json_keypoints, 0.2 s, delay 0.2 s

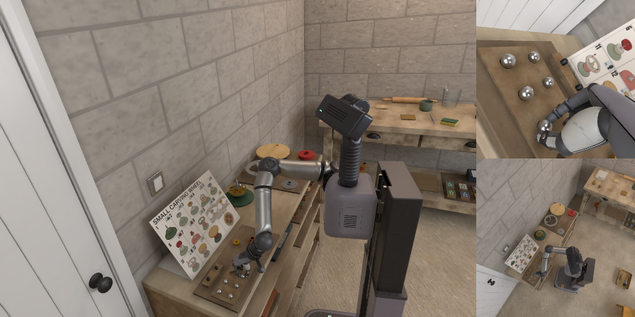R 437 140 30, 1 0 -100, 100 0 1, 6, tips 12 25 105, 13 52 106, 5 37 59, -8 34 52. Base. Camera 179 902 976, 24 -85 -47, -97 -22 -11
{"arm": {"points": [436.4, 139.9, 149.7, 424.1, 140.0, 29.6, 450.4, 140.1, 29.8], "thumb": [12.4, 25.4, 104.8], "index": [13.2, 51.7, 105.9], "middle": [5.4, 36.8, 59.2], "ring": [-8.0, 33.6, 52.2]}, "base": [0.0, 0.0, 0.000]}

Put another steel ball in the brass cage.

{"arm": {"points": [436.0, 139.7, 156.2, 426.8, 139.9, 36.2, 446.8, 139.8, 36.3], "thumb": [13.5, 33.9, 102.7], "index": [14.7, 42.0, 103.1], "middle": [5.5, 36.9, 55.3], "ring": [-8.0, 34.6, 49.8]}, "base": [0.0, -0.1, 0.000]}
